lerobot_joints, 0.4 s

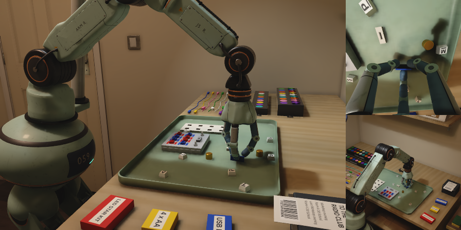R joints 0 40 82 0 49 38, 562 1 27, 0 0 -100, 79 -61 0, 19, tips 0 -18 147, 15 9 147, -15 9 146. Torso joints 258. Base. Camera 644 -768 352, -32 91 -27, 95 32 -4
{"j1.pos": -0.1, "j2.pos": 40.3, "j3.pos": 82.2, "j4.pos": 0.0, "j5.pos": 48.8, "j6.pos": 37.8, "grip.pos": 14, "thumb_x.pos": 0.0, "thumb_y.pos": -17.8, "thumb_z.pos": 146.8, "index_x.pos": 15.2, "index_y.pos": 8.6, "index_z.pos": 146.7, "middle_x.pos": -14.9, "middle_y.pos": 9.2, "middle_z.pos": 146.3, "t1.pos": 257.7, "forward.pos": 0.0, "left.pos": 0.0, "turn_left.pos": 0.0}

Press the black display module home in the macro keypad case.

{"j1.pos": 0.5, "j2.pos": 40.5, "j3.pos": 82.3, "j4.pos": 0.1, "j5.pos": 48.5, "j6.pos": 37.1, "grip.pos": 14, "thumb_x.pos": 0.0, "thumb_y.pos": -18.2, "thumb_z.pos": 147.1, "index_x.pos": 15.3, "index_y.pos": 9.2, "index_z.pos": 146.7, "middle_x.pos": -15.3, "middle_y.pos": 8.9, "middle_z.pos": 147.0, "t1.pos": 257.7, "forward.pos": -0.1, "left.pos": 0.2, "turn_left.pos": 0.0}
